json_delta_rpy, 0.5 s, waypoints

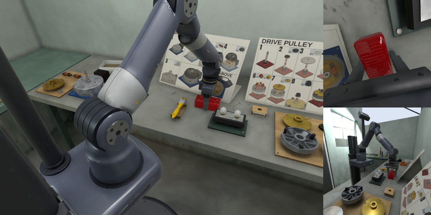R 581 -17 18, -1 0 -100, -96 -29 1, 62. Base. Camera -113 -366 585, 58 54 -61, 65 -76 -5

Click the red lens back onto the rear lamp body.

{"arm": {"position": {"x": -0.4, "y": 0.3, "z": 11.5}, "rotation": {"roll": 0.0, "pitch": -0.1, "yaw": -0.1}, "grip": 0.35}, "base": {"forward": -0.4, "left": -0.3, "turn_left": 0.0}}
